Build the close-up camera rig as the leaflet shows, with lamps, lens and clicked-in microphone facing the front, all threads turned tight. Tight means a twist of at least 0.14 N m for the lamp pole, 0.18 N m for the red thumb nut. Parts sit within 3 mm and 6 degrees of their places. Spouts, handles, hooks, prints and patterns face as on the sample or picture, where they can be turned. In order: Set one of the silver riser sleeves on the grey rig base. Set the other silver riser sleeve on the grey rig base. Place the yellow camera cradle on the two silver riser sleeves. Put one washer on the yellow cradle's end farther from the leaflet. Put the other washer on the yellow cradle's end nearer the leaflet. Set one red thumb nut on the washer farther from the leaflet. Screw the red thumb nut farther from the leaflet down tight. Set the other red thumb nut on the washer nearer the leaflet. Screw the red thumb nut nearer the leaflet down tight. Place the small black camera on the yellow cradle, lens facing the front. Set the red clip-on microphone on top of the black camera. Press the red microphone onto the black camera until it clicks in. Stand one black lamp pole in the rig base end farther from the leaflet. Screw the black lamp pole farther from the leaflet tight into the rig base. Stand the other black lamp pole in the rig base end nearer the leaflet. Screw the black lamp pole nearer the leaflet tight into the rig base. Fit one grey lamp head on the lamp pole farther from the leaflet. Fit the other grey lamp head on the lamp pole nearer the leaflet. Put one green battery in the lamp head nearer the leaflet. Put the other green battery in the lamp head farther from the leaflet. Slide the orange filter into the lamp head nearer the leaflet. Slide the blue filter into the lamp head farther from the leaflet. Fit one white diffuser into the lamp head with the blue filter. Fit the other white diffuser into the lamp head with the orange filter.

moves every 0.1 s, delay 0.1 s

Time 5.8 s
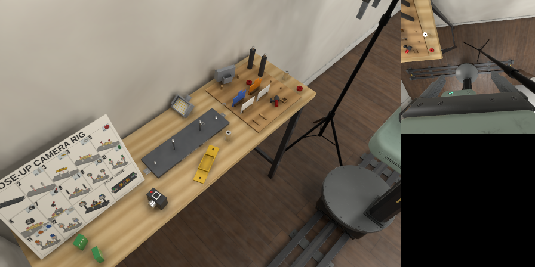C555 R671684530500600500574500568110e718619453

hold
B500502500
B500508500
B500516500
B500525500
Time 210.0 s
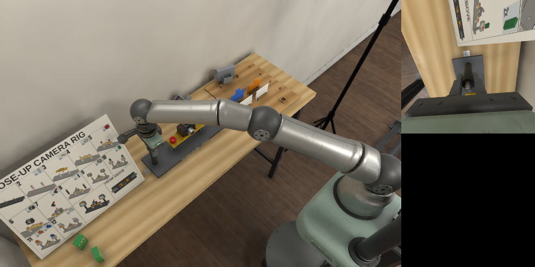C555 R458741397501600500454500589024e546672377

R500500501500556501500
R500500501500556501500
R500500501500556500500
R500500501500555500500
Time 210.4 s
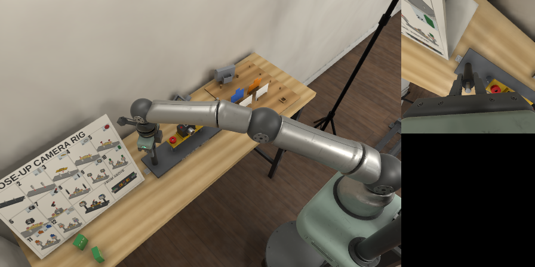C555 R458741397500600500537500593024e545671375

R500500501500556501500
R500500501500556501500
R500500501500556501500
R500500501500555501500
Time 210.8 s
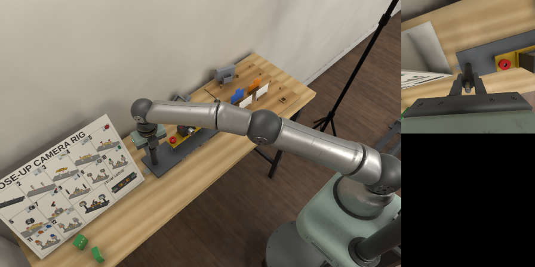C555 R458741397500600500594500534024e545671373

R500500501500555501500
R500500501500556501500
R500500501501556501500
R500500501501556501500
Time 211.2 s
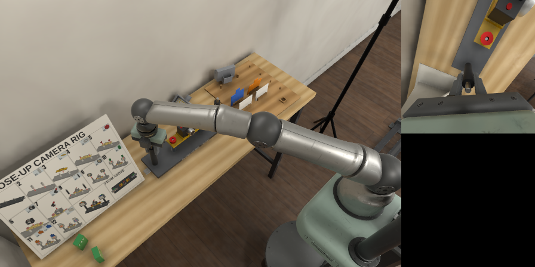C555 R459741397500600500587500451024e545670370

R500500501501556501500
R500500501501551500500
R500500501501531500500
R500500501501511501500
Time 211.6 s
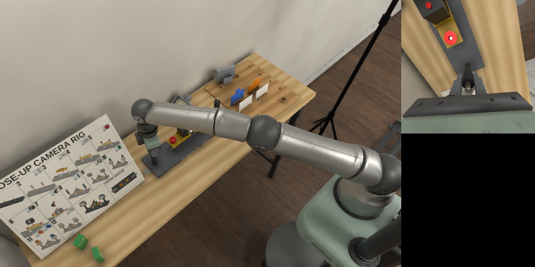C555 R459741397500600500528500404024e544671368

hold
hold
R500500501501500500510
R500500501501500500509
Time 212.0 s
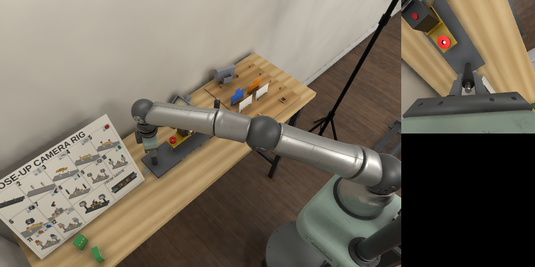C555 R459741397500600500523500403029e544671368

R500500500500496501500
R499500499500476500500
R499500500500455500500
R499501500500447500500
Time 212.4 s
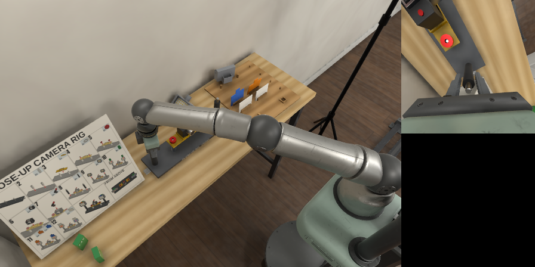C555 R459741397500600501547501412033e544671369

R500499500500445500500
R500500500500445500500
R500500500500445500500
R500500500500445500500
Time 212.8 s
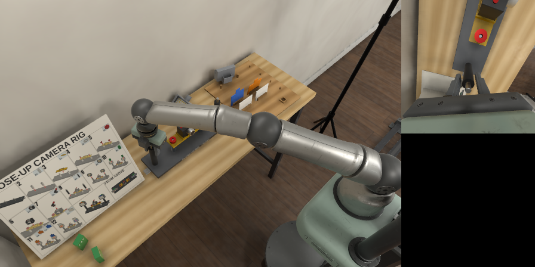C555 R459741397499600500597501476033e545670372

R499500500500445500500
R499500500500446500500
R500500499500446500500
R500500499500445500500
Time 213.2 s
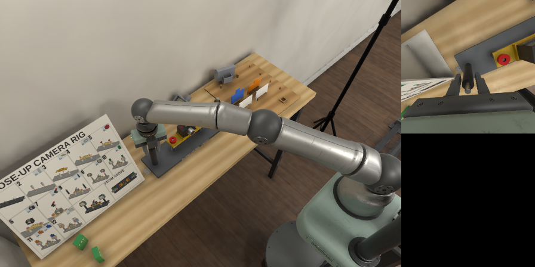C555 R458741397499600500583501556033e545670374

R500500500501445500500
R500500500501445499500
R500500499500445499500
R500501500500446500500
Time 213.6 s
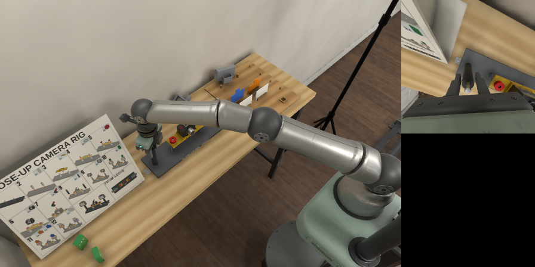C555 R458741397500600500512500599033e546672376

R501500501500446500500
R501499500500445500500
R500501500500445500500
R500500500500445500500
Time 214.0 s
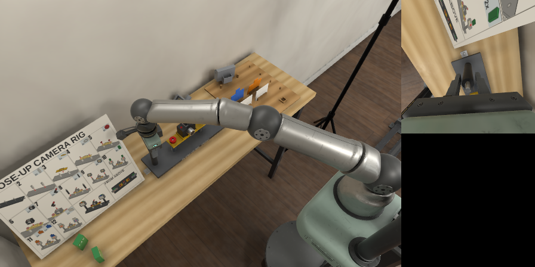C555 R458741397500600500434500576033e546671378

R500500499501445500500
R500500499501445500500
R501500500500445499500
R501501501500445499500
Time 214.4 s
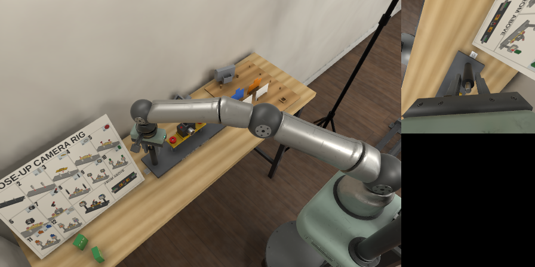C555 R459741396500600501400500501033e547672380

R500500500500445500500
R500499499500446500500
R500500500500450500478
R500500501500468500500
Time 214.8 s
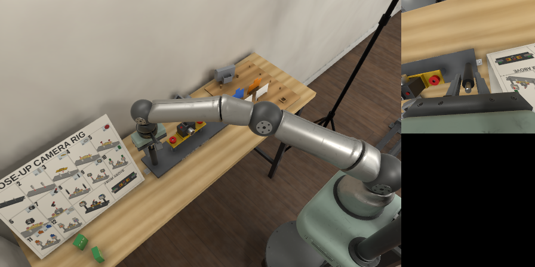C555 R459741397500600501432501427033e547671382

hold
hold
hold
R500500500500500500500
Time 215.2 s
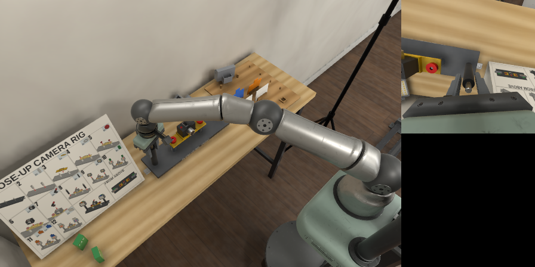C555 R459741397500600501447501416024e548671383

hold
hold
R500500500500524500500
R500500500500547500500
R500500500500554500500
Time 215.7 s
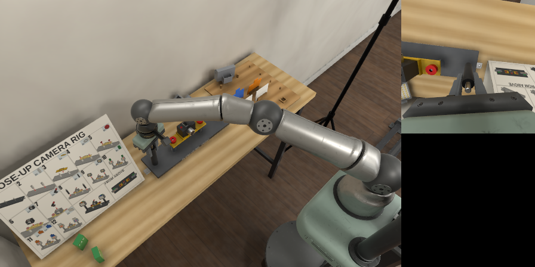C555 R459741397500600501427501432024e547671382

R500500500500554500500
R500500500500555500500
R500500500500555500500
R500500500500555500500
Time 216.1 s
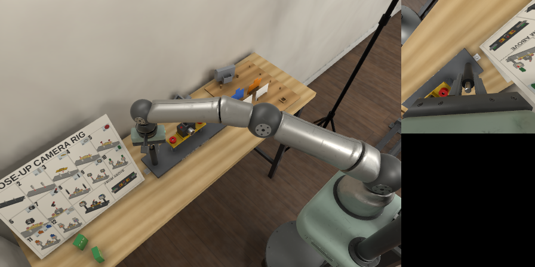C555 R458741397501600501400500508024e546672379

R500500501500555500500
R500500501500555500500
R500500501500555501500
R500500501500555501500
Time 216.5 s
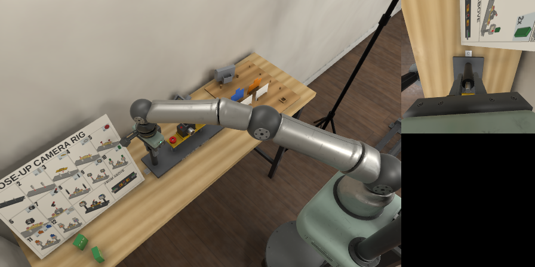C555 R458741397501600500440500580024e546671378

R500500501500555500500
R500500501500555500500
R500500501500555500500
R500500501500555500500
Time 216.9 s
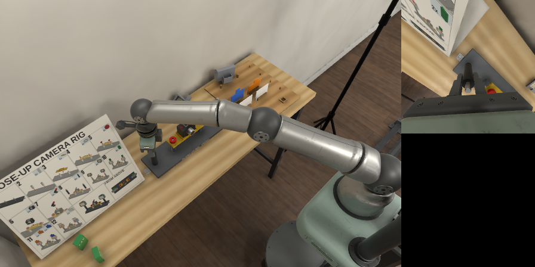C555 R458741397500600500520500598024e545671376

R500500501500554500500
R500500501500554500500
R500500501500555500500
R500500501500555501500
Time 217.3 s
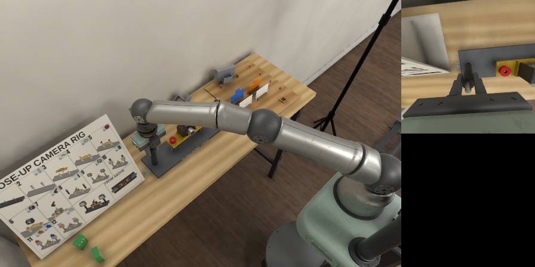C555 R458741397500600499586500551024e545671374

R500500501500555501500
R500500501500555500500
R500500501500555500500
R500500501501555501500
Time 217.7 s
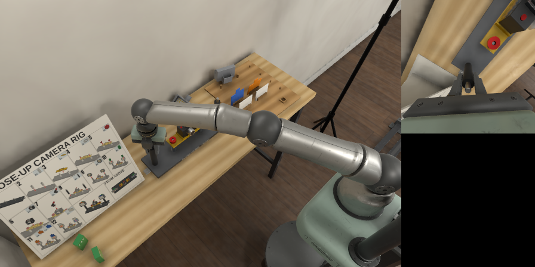C555 R458741397500600500595500469024e545671371

R500500501501555500500
R500500501500555500500
R500500501501550501500
R500500501501531500500
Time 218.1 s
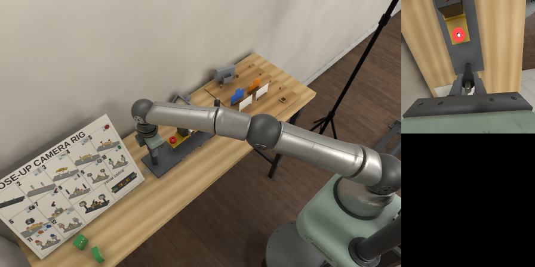C555 R459742397500600500541500409024e544671369

R500500501501511500500
hold
hold
R500500501501500500510
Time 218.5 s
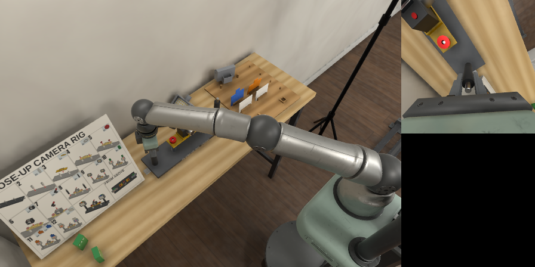C555 R459742397500600500523500403024e544671369

R500500501501500500509
R500500500500496500500
R500500499500476500500
R500500500500455500500
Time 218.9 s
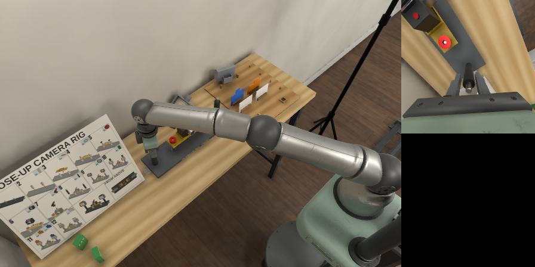C555 R459742397500600501530501405033e544671369

R500500500500447500500
R499500500500446500500
R499500500500445500500
R500500500500445500500
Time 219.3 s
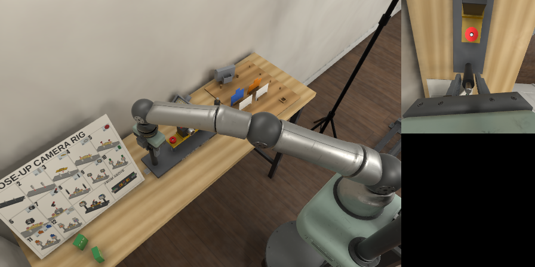C555 R458742397499600500590501456033e545670372

R500500499500445500500
R500500500500445500500
R500500500500445500500
R500500499500445500500
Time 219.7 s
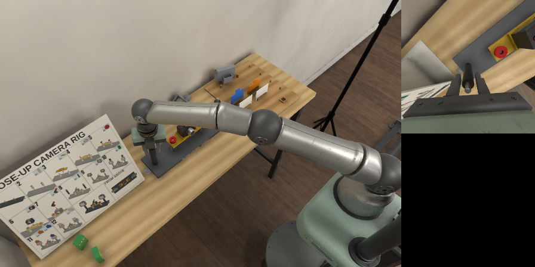C555 R458742397499600500592501538033e546670374

R500500500501446500500e498502501
R500500500501446499500
R500500499500445499500
R500500500500445500500
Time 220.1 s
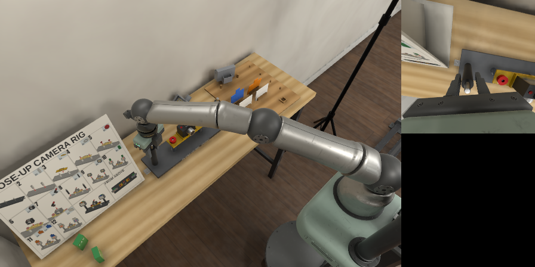C555 R458741397500600500534500594033e545671375

R500500500500445500500
R500500499500445500500
R500501500500445500500
R500500500500445500500
